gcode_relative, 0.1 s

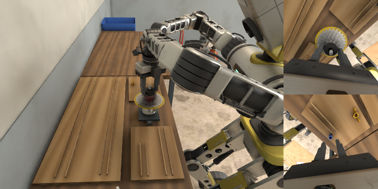R 381 -303 96, -1 0 -100, 90 -43 -1, 32. L 415 -67 134, 1 1 -100, -85 -52 -1, 50. Base. Camera 428 584 554, 2 -82 -57, -100 -4 1

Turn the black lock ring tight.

T2 G91 G1 X0.0 Y0.0 Z0.0 A-0.2 B0.1 C11.5 S49.8
